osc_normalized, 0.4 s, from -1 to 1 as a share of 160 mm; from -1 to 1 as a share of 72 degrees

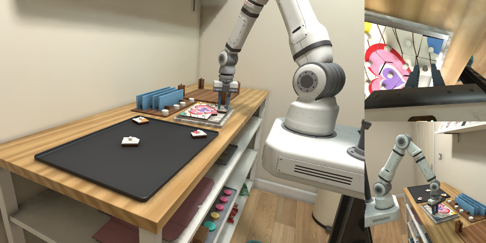R 419 -225 923, 1 1 -100, -93 -37 -1, 26. Base. Camera 107 847 1200, 42 -85 -31, -89 -45 4

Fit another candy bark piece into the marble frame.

[0.002, -0.001, 0.041, 0.000, 0.000, 0.000, 0.53, 0.000, 0.000, 0.000]
